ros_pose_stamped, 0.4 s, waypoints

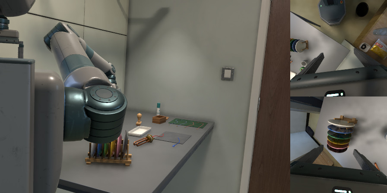R 574 -406 143, -52 -14 -84, 84 -23 -49, 128. L 580 47 334, 0 0 -100, 0 100 0, 128. Camera -556 -123 427, 94 -33 -13, -32 -94 6
right_pose: {position: {x: 0.5739, y: -0.4062, z: 0.1432}, orientation: {x: -0.741, y: -0.610, z: 0.256, w: 0.117}}
right_gripper: {position: 0.1280}
left_pose: {position: {x: 0.5795, y: 0.0470, z: 0.3344}, orientation: {x: 0.000, y: -1.000, z: -0.001, w: 0.001}}
left_gripper: {position: 0.1280}

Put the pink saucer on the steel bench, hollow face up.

right_pose: {position: {x: 0.5324, y: -0.3915, z: 0.0788}, orientation: {x: -0.741, y: -0.610, z: 0.256, w: 0.117}}
left_pose: {position: {x: 0.5796, y: 0.0470, z: 0.3344}, orientation: {x: 0.000, y: -1.000, z: 0.000, w: 0.000}}
